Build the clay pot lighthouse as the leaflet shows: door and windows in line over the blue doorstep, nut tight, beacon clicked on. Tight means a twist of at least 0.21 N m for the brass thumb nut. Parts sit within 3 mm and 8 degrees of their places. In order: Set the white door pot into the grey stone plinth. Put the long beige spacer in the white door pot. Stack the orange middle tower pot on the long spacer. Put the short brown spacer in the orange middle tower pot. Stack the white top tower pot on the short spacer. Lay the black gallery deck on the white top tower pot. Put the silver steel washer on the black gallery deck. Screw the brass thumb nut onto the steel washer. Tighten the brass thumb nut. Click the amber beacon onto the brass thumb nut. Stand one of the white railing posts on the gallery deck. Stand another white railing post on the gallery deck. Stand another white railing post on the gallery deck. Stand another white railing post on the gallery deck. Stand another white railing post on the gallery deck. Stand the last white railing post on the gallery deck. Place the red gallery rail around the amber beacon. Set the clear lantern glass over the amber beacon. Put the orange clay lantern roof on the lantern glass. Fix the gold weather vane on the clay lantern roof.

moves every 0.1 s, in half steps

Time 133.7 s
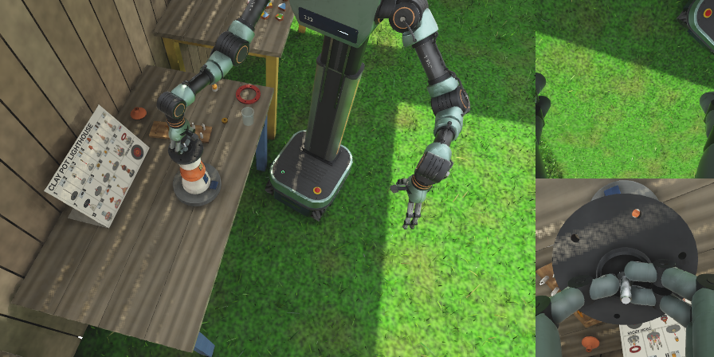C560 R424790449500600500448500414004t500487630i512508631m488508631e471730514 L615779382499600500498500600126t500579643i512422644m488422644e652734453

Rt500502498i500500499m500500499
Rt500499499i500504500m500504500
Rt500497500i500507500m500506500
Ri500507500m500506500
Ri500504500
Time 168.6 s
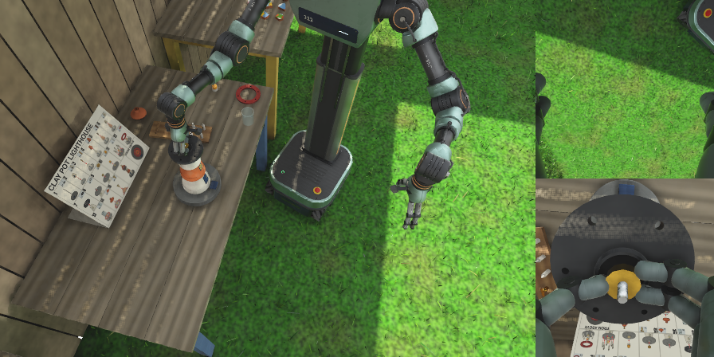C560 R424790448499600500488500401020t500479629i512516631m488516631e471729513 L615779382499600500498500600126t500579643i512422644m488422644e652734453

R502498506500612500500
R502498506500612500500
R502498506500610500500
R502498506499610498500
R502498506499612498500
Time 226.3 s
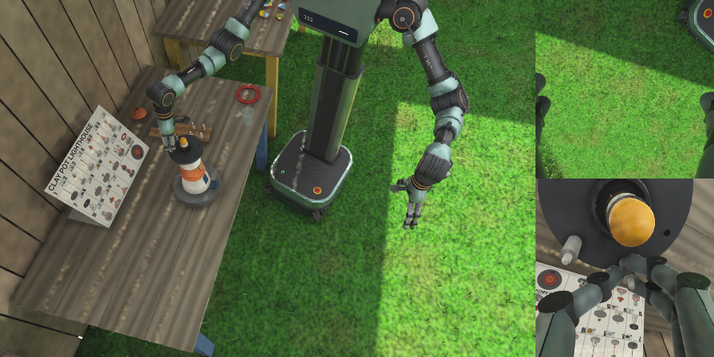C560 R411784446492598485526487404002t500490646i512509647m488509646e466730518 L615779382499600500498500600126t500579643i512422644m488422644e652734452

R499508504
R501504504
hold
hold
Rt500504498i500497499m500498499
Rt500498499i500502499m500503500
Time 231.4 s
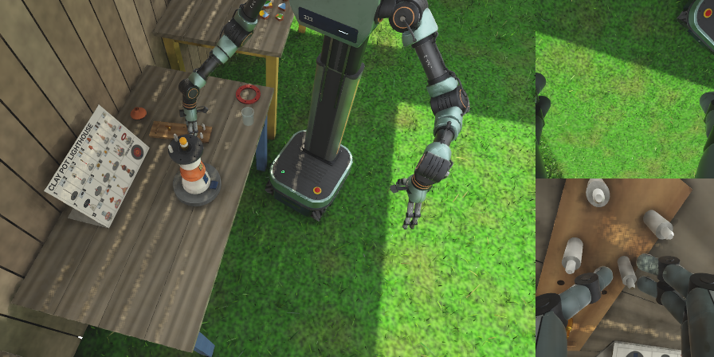C560 R412853514488596476541482411022t500480645i512519646m488519646e474757570 L615779383499600500498500600126t500579643i512422644m488422644e652734452

hold
Rt500504500i500496500m500496500
Rt500505500i500495500
Rt500505500m500496500
Rt500505500i500495500m500495500
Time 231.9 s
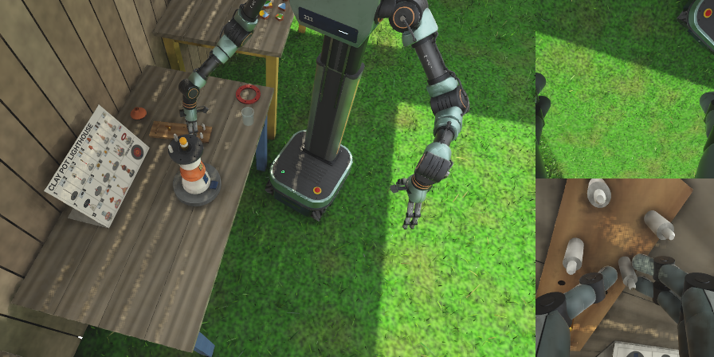C560 R412854514488596476541483410014t500484645i512515646m488515646e474757570 L615779383499600500498500600126t500579643i512422644m488422644e652734452

Rt500505500i500495500
Rt500505500i500495500m500495500
Rt500505500i500495500m500495500
Rt500501500i500498500m500495500
Rt500502499m500499499
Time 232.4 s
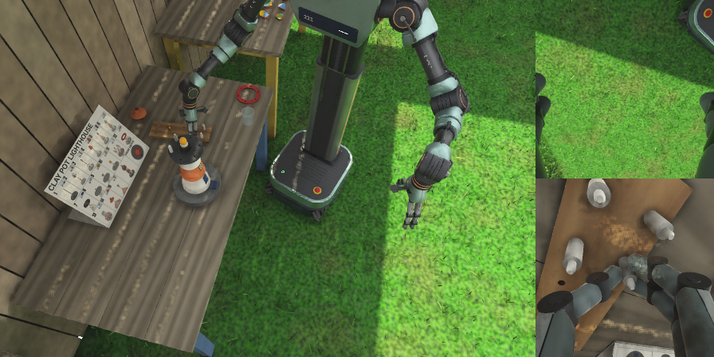C560 R412853514488596476541483410004t500489646i512510647m488510647e474757570 L615779383499600500498500600126t500579643i512422644m488422644e652734452

Rt500505497i500496498m500497498
R501496502m500498498
R501484502t500506498i500496498m500497499
R501470502m500496499
R501468502
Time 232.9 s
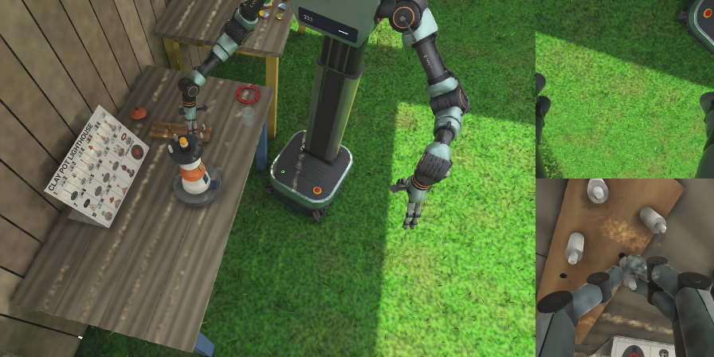C560 R412850514488596476541483410002t500491645i512509646m488510646e474757573 L615779383499600500498500600126t500579643i512422644m488422644e652734452

R501476502
R498486501
hold
R501498502
hold
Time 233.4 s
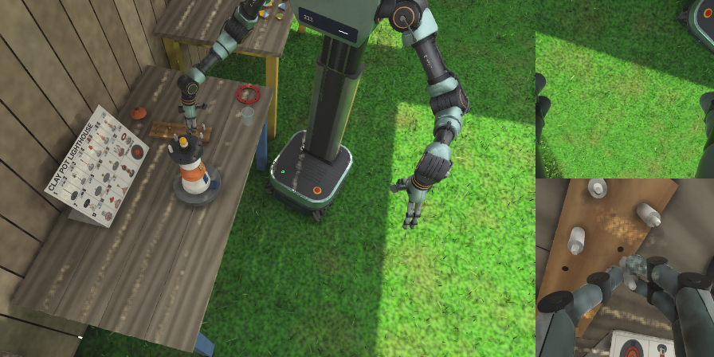C560 R412847514488596476541483410002t500490645i512509646m488510647e474757575 L615779383499600500498500600126t500579643i512422644m488422644e652734452

R503496501
R504482494500498500500
R508466487500496500500
R510444475502494499500
R515426465501490497500
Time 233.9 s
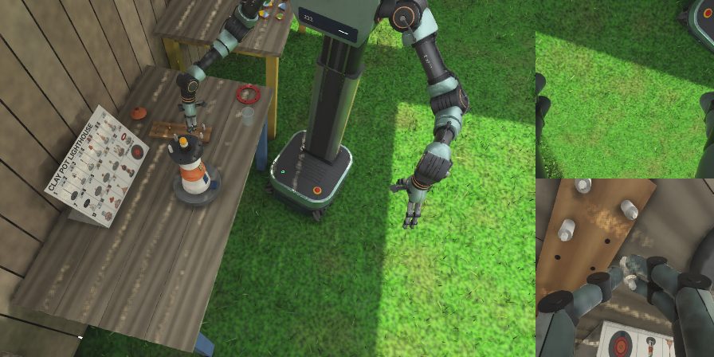C560 R414838510489597476544483412002t500490645i512509646m488510647e474757577 L615779383499600500498500600126t500579643i512422644m488422644e652734452

R517412460501488497500
R521408463501488497500
R519406465501488497500
R520402467501486497500
R521400471502488499500
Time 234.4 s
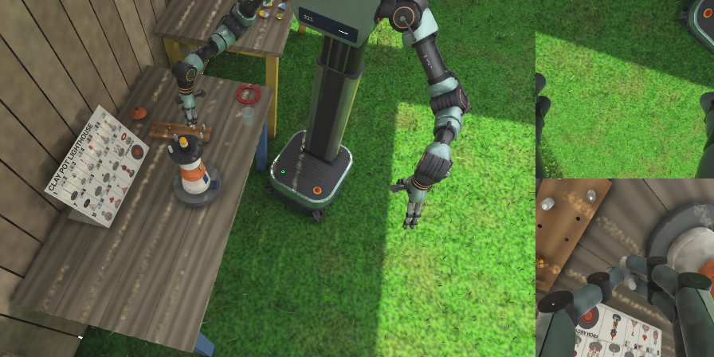C560 R419813500494597476554484418002t500491645i512509646m488510647e471755578 L615779383499600500498500600126t500579643i512422644m488422644e652734452

R523404475502488499500
R523408468502488499500
R521408458500490500500
R519416446499490498500
R515420435501490497500
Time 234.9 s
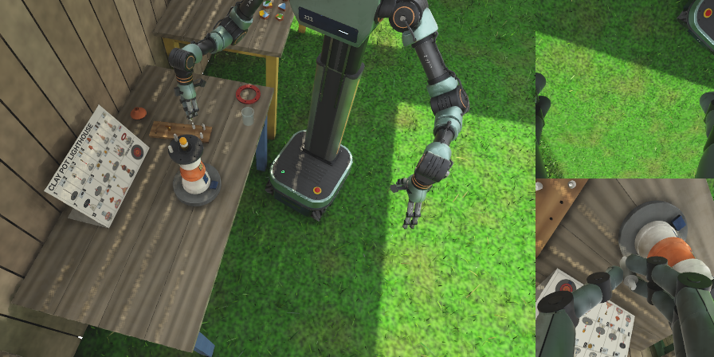C560 R424791490496597477561484423002t500491645i512509646m488510647e468753569 L615779383499600500498500600126t500579643i512422644m488422644e652734452

R514432427502490499500
R513438419502490499500
R511448418502490499500
R510462420502490499500
R508490440500492500500
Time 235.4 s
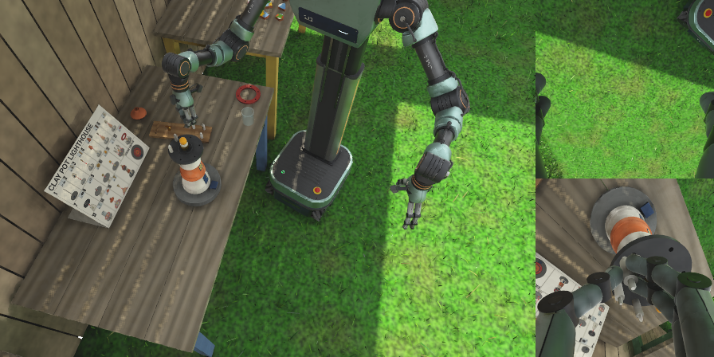C560 R427776468499598478568485428002t500491645i512509646m488510647e470749541 L615779382499600500498500600126t500579643i512422644m488422644e652734452

R504514463500494500500
R501524485500496500500
R499520498
R499512504
hold
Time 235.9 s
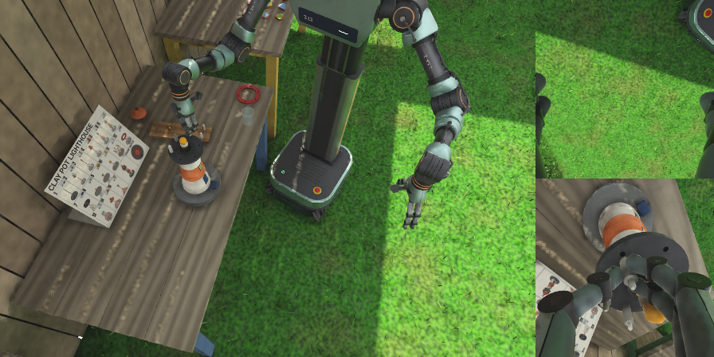C560 R427781463500598479570485431002t500491645i512509646m488510647e472748536 L615779383499600500498500600126t500579643i512422644m488422644e652734452

hold
hold
R499502503
R499506503501500502500
R499508503
R501510502
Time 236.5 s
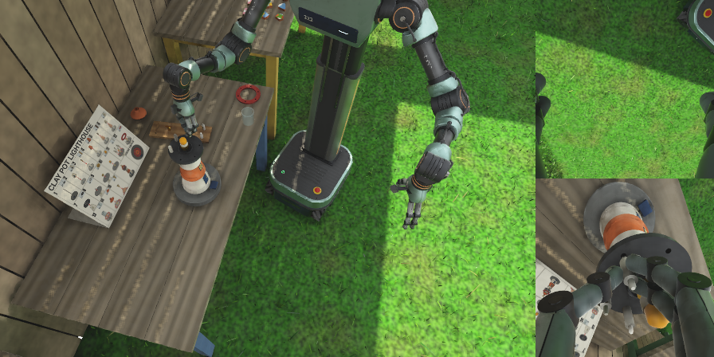C560 R427782462499598479570486431002t500491645i512509646m488510647e472749536 L615779383499600500498500600126t500579643i512422644m488422644e652734452

R499510503
R499510504
R499510504
R499508503
R501504502
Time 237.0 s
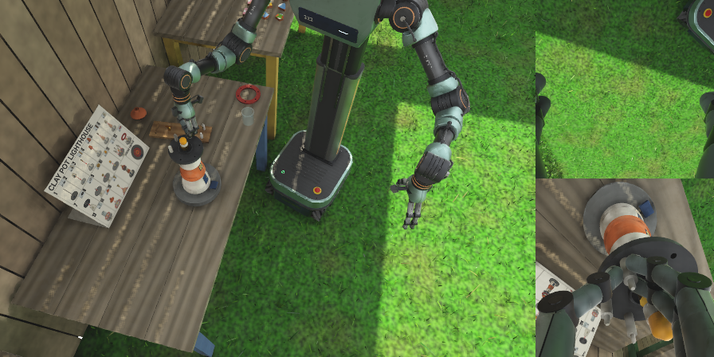C560 R427785463499598479570486430002t500491645i512509646m488510647e473749537 L615779383499600500498500600126t500579643i512422644m488422644e652734452

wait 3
Rt500502499i500499500m500498499
Rt500499500i500499500m500499500
Rt500498500i500502500m500502500
Rt500497500i500503500m500503500
Rt500496500i500505500m500505500
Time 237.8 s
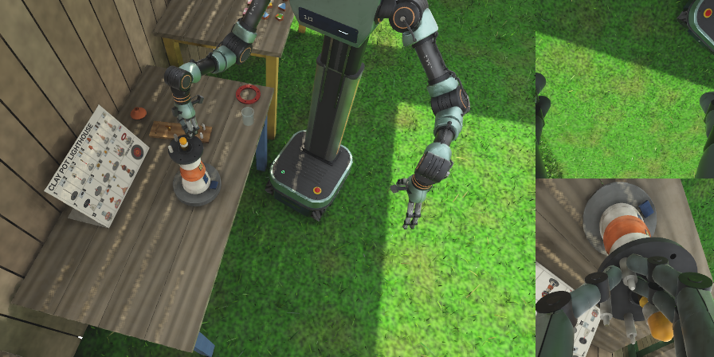C560 R427785463499598479570486430005t500489646i512510646m488511647e473750537 L615779383499600500498500600126t500579643i512422644m488422644e652734452

Rt500492500i500509500m500508500
Rt500492500
hold
hold
hold
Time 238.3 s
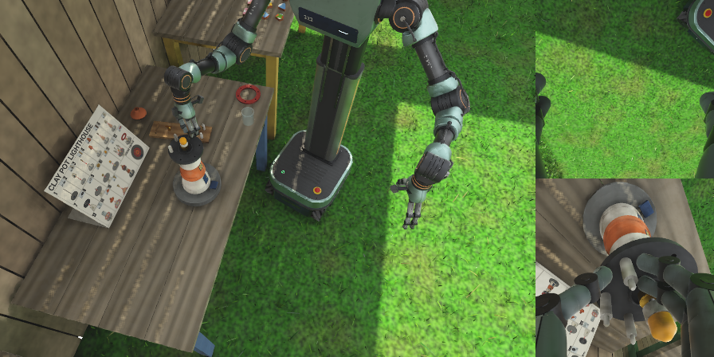C560 R427785463499598479570486430023t500479646i512519646m488519647e473750537 L615779383499600500498500600126t500579643i512422644m488422644e652734452

R499488503
R499472503
R499450504t500501500m500499500
R499432509500502500500
R493446532498504501500
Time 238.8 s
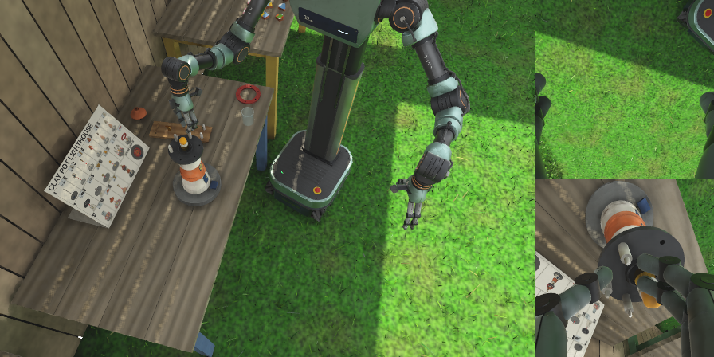C560 R427774464498598479570486430022t500480646i512519646m488519647e471748536 L615779382499600500498500600126t500579643i512422644m488422644e652734452

R484484567498508501500
R480522592498510501500
R478544597497510499500
R479560588497510499500
R482568579498512501500
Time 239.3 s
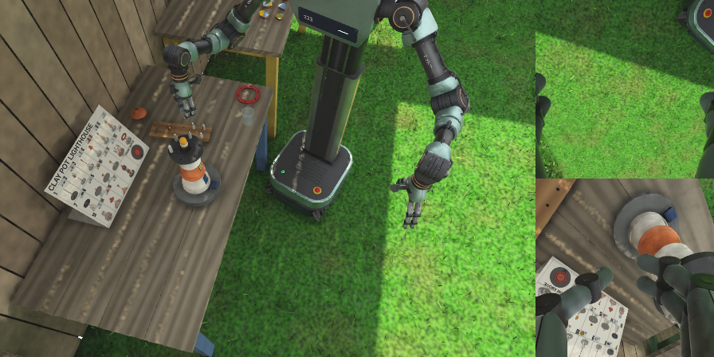C560 R422782484496597477564485424021t500480645i512519646m488519647e465751561 L615779383499600500498500600126t500579643i512422644m488422644e652734452

R486574573498512501500
R487580571500512500500
R488582566499510498500
R489584564497510499500
R491584563498512501500
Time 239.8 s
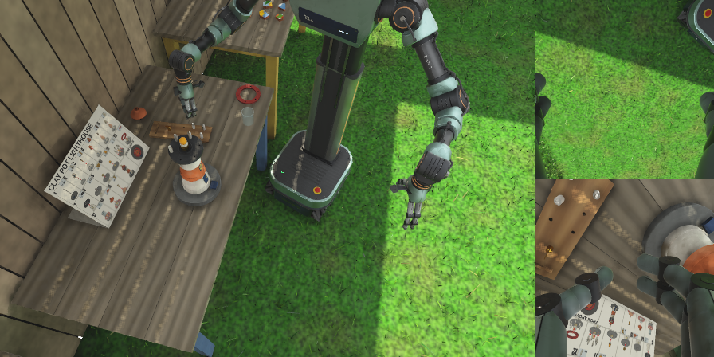C560 R419804502494597477555484418021t500480645i512519646m488519647e467751582 L615779383499600500498500600126t500579643i512422644m488422644e652734452

R491584563498512501500
R491584563498510501500
R492584567500510500500
R493578564499510503500
R494578566499510503500
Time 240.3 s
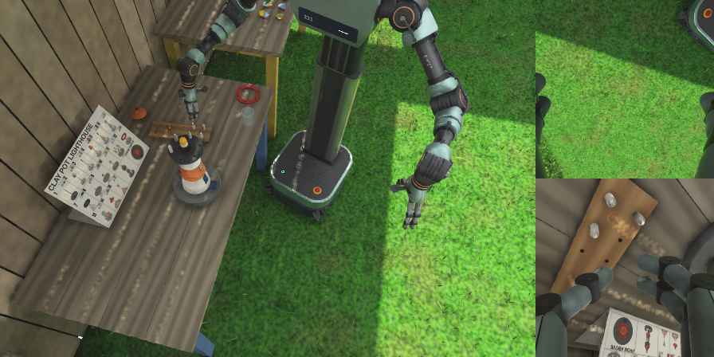C560 R416829521491597476546483413021t500480645i512519646m488519647e471751593 L615779383499600500498500600126t500579643i512422644m488422644e652734452

R493570558498508501500
R495560544498508501500
R495546527499506503500
R498532513499504503500
R499516504
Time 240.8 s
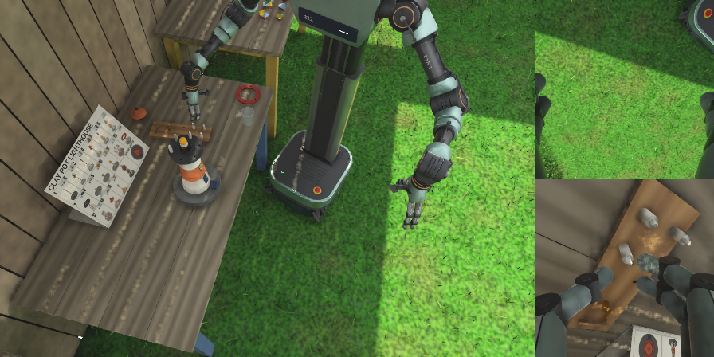C560 R415843530489596476541482411021t500480645i512519646m488519647e474752594 L615779383499600500498500600126t500579643i512422644m488422644e652734452

hold
hold
hold
R499514496
R497530492
R496538489
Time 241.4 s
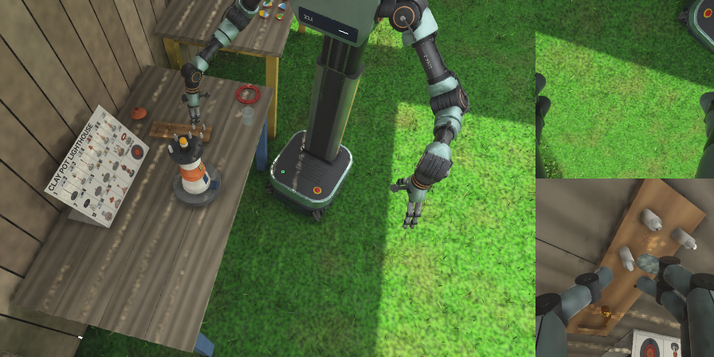C560 R415845529489596476541482411021t500480645i512519646m488519647e475754590 L615779383499600500498500600126t500579643i512422644m488422644e652734452

R495540491
R497532492
R499520496
R499508498
hold
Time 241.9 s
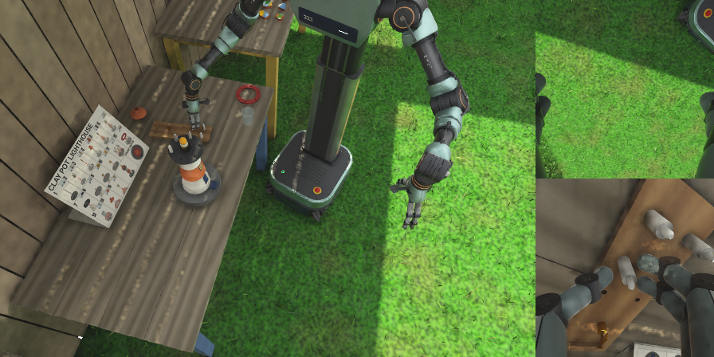C560 R414854527489596476541483411021t500480645i512519646m488519647e475756582 L615779383499600500498500600126t500579643i512422644m488422644e652734452

hold
Rt500504500i500496500m500496500
Rt500505500m500495500
Rt500505500i500495500m500495500
Rt500505500i500495500m500495500
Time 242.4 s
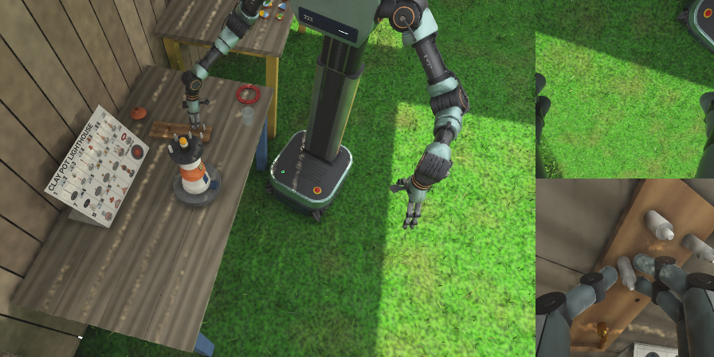C560 R414854527488596476541483411012t500485645i512515646m488514647e475756582 L615779383499600500498500600126t500579643i512422644m488422644e652734452

Rt500505500i500495500m500495500
Rt500505500i500495500m500495500
Rt500505500i500495500m500495500
Rt500501500i500498500m500494500
Rt500503499i500498499m500498499
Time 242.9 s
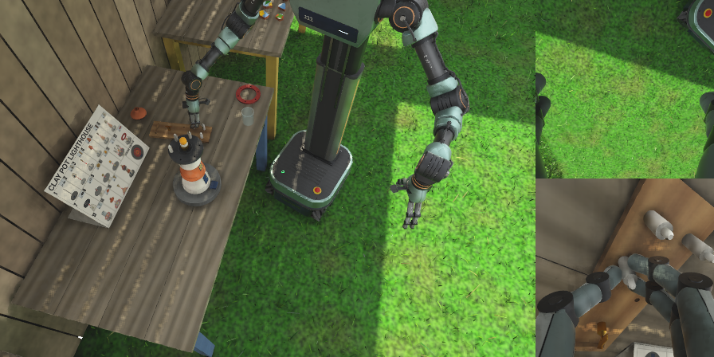C560 R414854527488596476541483411004t500489646i512511647m488509648e475756582 L615779383499600500498500600126t500579643i512422644m488422644e652734452

Rt500505497i500496498m500497498
R501496502t500506497i500497498
R501484502t500507497i500495498m500496498
R501470502t500506498
R501468502
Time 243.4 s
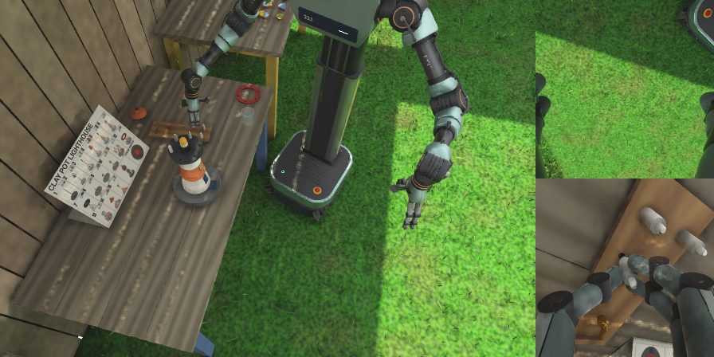C560 R414850527488596476541483411002t500491645i512511646m488508646e475756585 L615779383499600500498500600126t500579643i512422644m488422644e652734452

R501476502
R501486502
hold
hold
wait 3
R500500500
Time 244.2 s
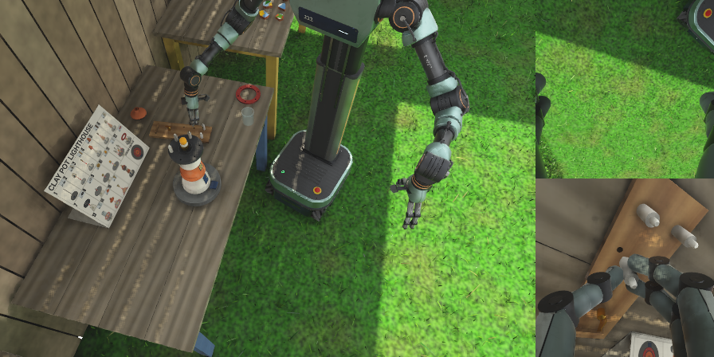C560 R414847527488596476541483411001t500491645i512511646m488508646e475755587 L615779383499600500498500600126t500579643i512422644m488422644e652734452

hold
hold
hold
R499480492
R498460482
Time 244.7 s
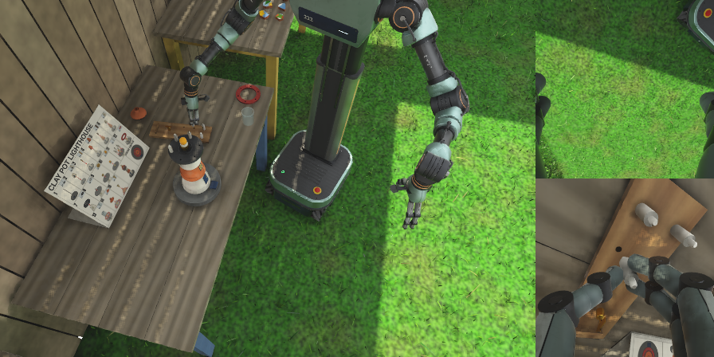C560 R414847526489596476541483411001t500491645i512511646m488508646e474755587 L615779383499600500498500600126t500579643i512422644m488422644e652734452

R493438469
R493422458501498497500
R493408450
R492406448501498497500
R491404444501498497500
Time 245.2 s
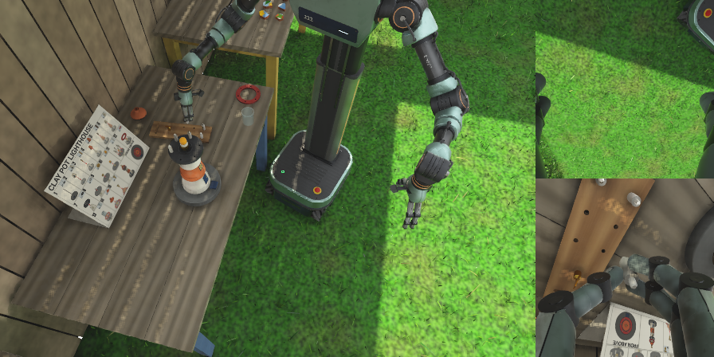C560 R412828515489597476542483411001t500491645i512511646m488508646e469752586 L615779383499600500498500600126t500579643i512422644m488422644e652734452

R491408444501498497500
R490410442501498497500
R490412438
R489412434499498498500
R488414432
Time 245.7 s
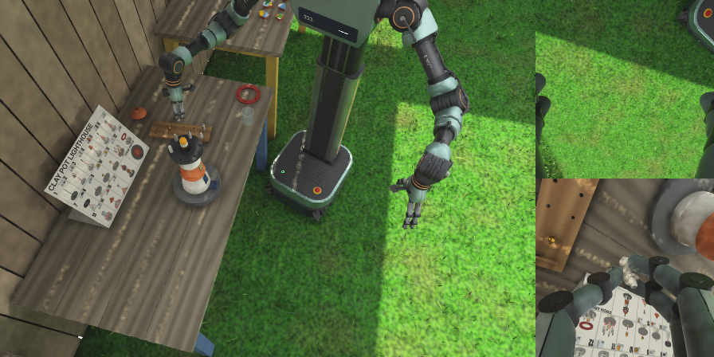C560 R408803499492597477543483411001t500491645i512511646m488508646e463750572 L615779383499600500498500600126t500579643i512422644m488422644e652734452

R487418428502498499500
R490422425
R491424421
R492428418500498500500t500505498i500494498m500498499
R496432417
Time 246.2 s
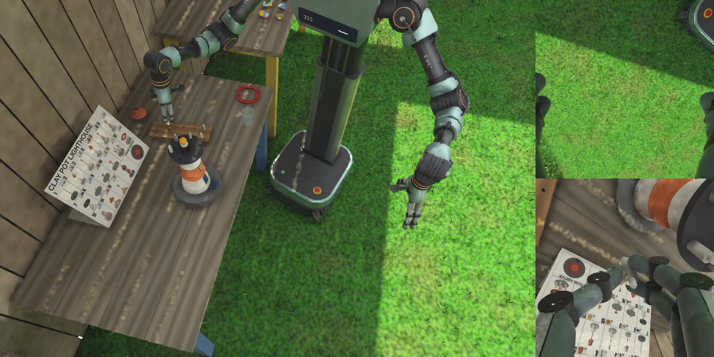C560 R404780475493597478545483412001t500491645i512511646m488508646e459743547 L615779383499600500498500600126t500579643i512422644m488422644e652734452

R501438415
R510442409499498498500
R522450407t500503499i500495499m500499500
R538466410500498500500
R552482413502496499500
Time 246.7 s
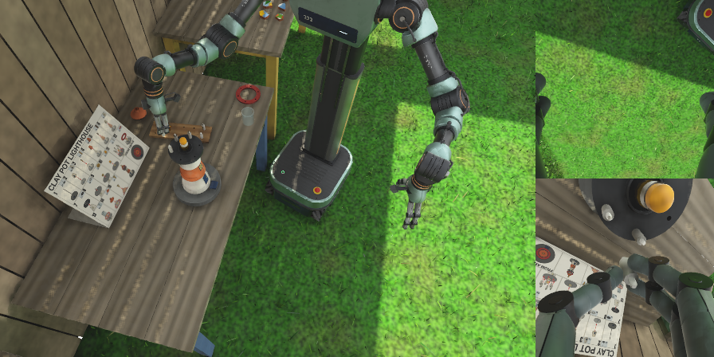C560 R407768453495597478545482413002t500491645i512511647m488508646e462730522 L615779382499600500498500600126t500579643i512422644m488422644e652734452

R560512430501494497500i500495498
R559538445501494497500
R540556471501496497500
R517556488499496498500
R504544501
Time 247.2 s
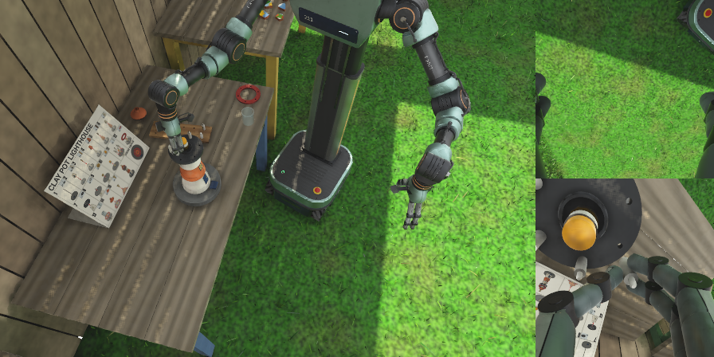C560 R420775437498598480549483414002t500490646i512510647m488508647e468726513 L615780382499600500498500600126t500579643i512422644m488422644e652734453

R501528504
hold
R501502504
hold
hold
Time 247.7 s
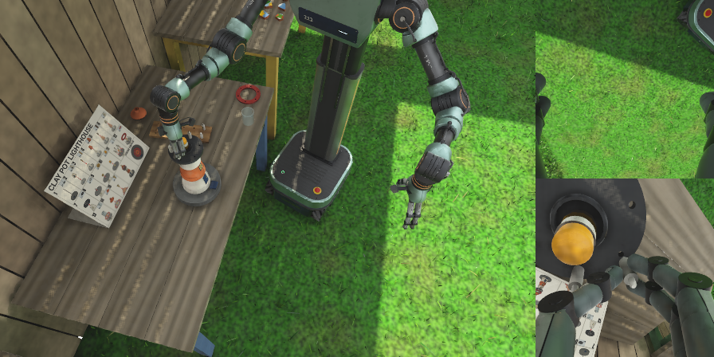C560 R420781437498598479550483415002t500490646i512510647m488508647e469727513 L615779382499600500498500600126t500579643i512422644m488422644e652734453

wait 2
R500496506
R500496506
hold
R499498504
R499498504
hold
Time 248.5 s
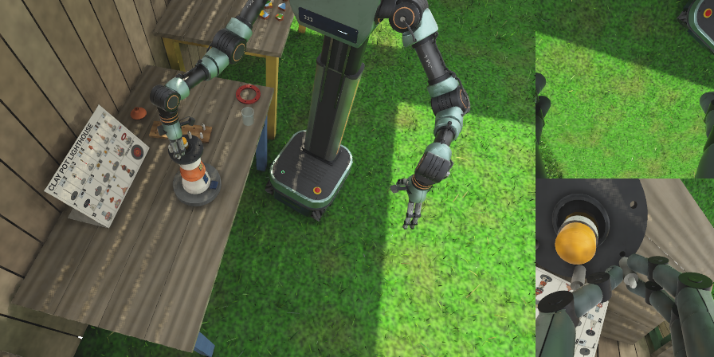C560 R420781437498598479550483415002t500490646i512510647m488508647e469727513 L615779382499600500498500600126t500579643i512422644m488422644e652734452

R501500504
R501506504501500497500
R501508504
R501508504
R501508504500500500500
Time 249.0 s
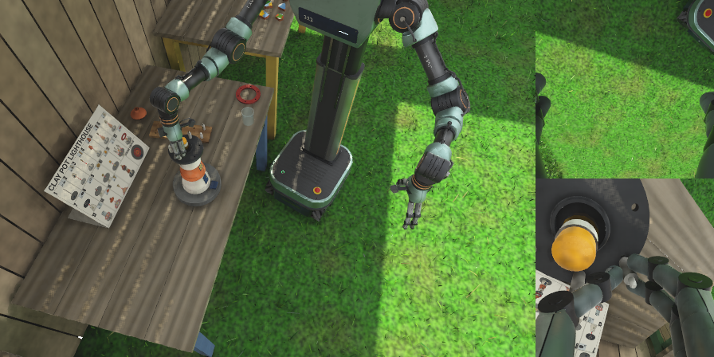C560 R420783437500598480549483415002t500490646i512510647m488508647e468726513 L615779382499600500498500600126t500579643i512422644m488422644e652734452

R501510504
R499508504
R499508504
hold
hold
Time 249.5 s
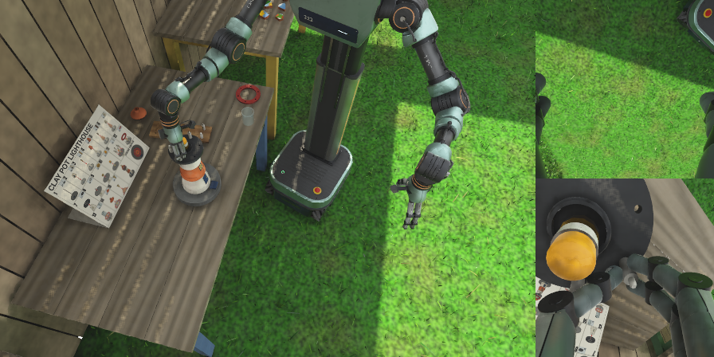C560 R420785437499598480550483415002t500490646i512510647m488508647e468726513 L615779382499600500498500600126t500579643i512422644m488422644e652734452

hold
Rt500503499i500497499m500499500
Rt500501500i500499500m500499500
Rt500499500i500501500m500501500
Rt500498500i500502500m500503500
Rt500496500i500504500m500504500
Rt500495500i500505500m500506500
R501498504t500491500i500509500m500510500
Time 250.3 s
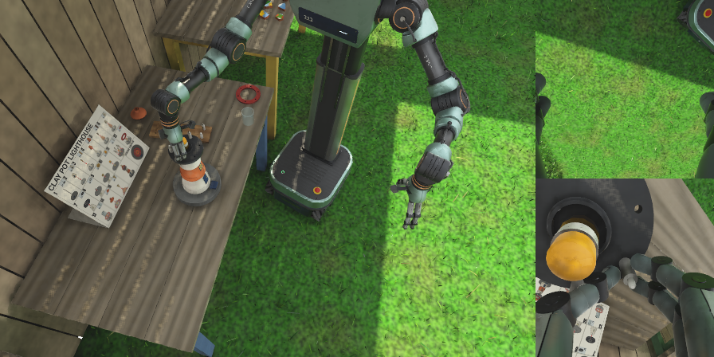C560 R420786437500598480550483415009t500486646i512514647m488512647e468726513 L615779382499600500498500600126t500579643i512422644m488422644e652734452

Ri500506500m500508500
hold
Ri500501500m500502500
R501494504
R501478504
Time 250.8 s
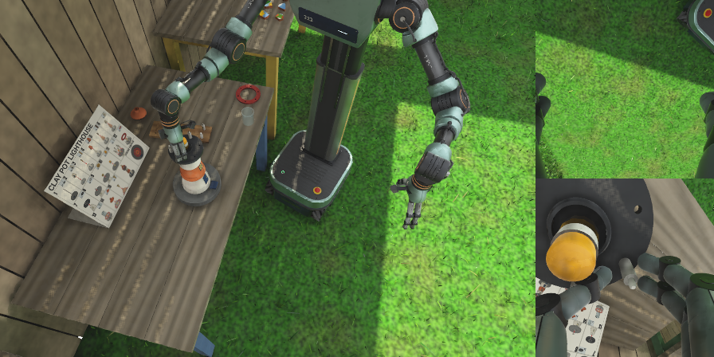C560 R420785437500598480550483415023t500479646i512520647m488520647e468726513 L615779382499600500498500600126t500579643i512422644m488422644e652734452

R499458504t500501500i500499500
R498438507501500497500
R493426515
R479430542502502495500
R464448570505504490500
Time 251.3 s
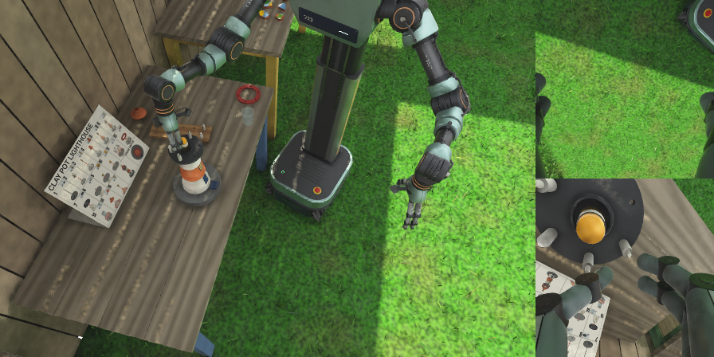C560 R419771439501598481549483415022t500480646i512519647m488520647e466725514 L615779382499600500498500600126t500579643i512422644m488422644e652734452

R454472591505506490500
R456498597504506492500
R464528596502506495500
R471548591501508496500
R480564581501508497500
